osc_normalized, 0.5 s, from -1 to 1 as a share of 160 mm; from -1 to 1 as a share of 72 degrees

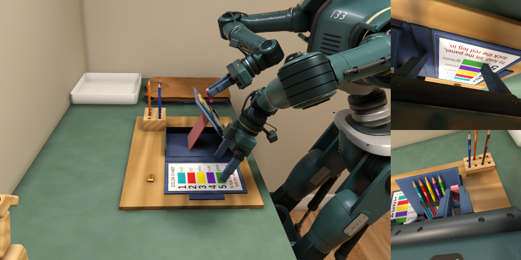R 412 -79 168, 82 0 -58, 1 -100 2, 16. L 403 135 31, 48 0 -87, 0 100 0, 109. Base. Camera 546 1025 545, -7 -91 -42, -100 6 3

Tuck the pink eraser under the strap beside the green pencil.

[0.000, 0.010, -0.076, 0.017, -0.009, -0.011, 0.84, 0.000, 0.000, 0.000, 0.000, 0.000, 0.000, -1.00, 0.000, 0.000, 0.000]
